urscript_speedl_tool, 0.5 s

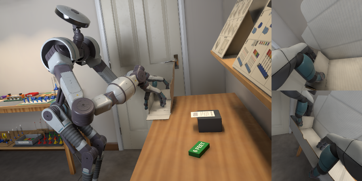R 68 468 1472, -6 100 5, 94 4 33, 98, tips 21 -1 154, 30 118 155, 6 117 155. L 155 433 1674, 25 97 4, -92 25 -30, 55, tips 31 -19 153, 29 -96 154, 6 -94 154. Base. Camera 495, -3 23 97, 99 13 0

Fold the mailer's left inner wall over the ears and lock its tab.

speedl(in_tool([0.000, 0.000, 0.000, 0.00, 0.00, 0.00]), a=5) # right
rq_move(48) # right
set_thumb([0.001, -0.001, -0.003]) # right
set_index([0.000, 0.000, 0.000]) # right
set_middle([0.000, 0.002, 0.000]) # right
speedl(in_tool([0.001, 0.007, 0.017, 0.35, 0.18, -0.20]), a=5) # left
rq_move(135) # left
set_thumb([-0.002, 0.003, 0.000]) # left
set_index([-0.001, -0.007, 0.000]) # left
set_middle([0.000, -0.005, 0.000]) # left
set_base([0.000, 0.000, 0.000])
